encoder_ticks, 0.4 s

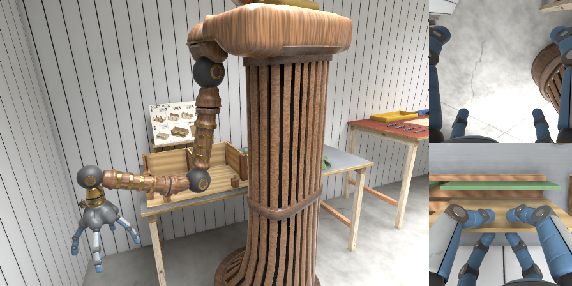R joints 88 96 -126 98 92 -53 -17, 466 -689 171, 0 0 -100, 91 41 0, 33, tips 0 -26 179, 26 0 179, 0 26 179, -27 0 179. L joints 84 6 -3 107 0 -114 73, 160 719 80, 0 0 -100, 89 -45 0, 195, tips 0 110 179, 110 0 179, 0 -110 179, -110 0 179. Torso joints 456. Base. Camera -696 828 683, 76 -58 -30, -62 -78 -7
3050,3145,614,3160,3099,1440,1851,33,0,-26,179,26,0,179,0,26,179,-27,0,179,3000,2120,2011,3270,2053,756,2876,195,0,110,179,110,0,179,0,-110,179,-110,0,179,456,0,0,2048

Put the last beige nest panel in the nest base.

3050,3144,613,3160,3097,1441,1852,24,0,-21,179,21,0,179,0,22,179,-22,0,179,3000,2120,2011,3270,2053,756,2876,195,0,110,179,110,0,179,0,-110,179,-110,0,179,456,0,0,2048
